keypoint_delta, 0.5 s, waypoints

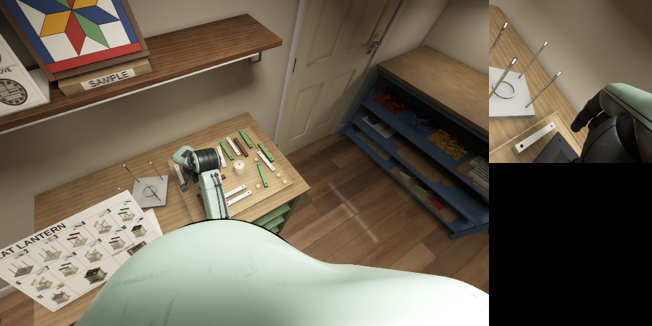R -227 716 439, -2 99 16, -77 -12 63, 52, tips 19 9 149, 19 107 150, 8 52 90, -13 48 80. Base. Camera 899, 0 83 55, 100 0 0

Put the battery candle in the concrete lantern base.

R609519563480498477538509479t501510499i500489500m500500498r500500499 B500500500
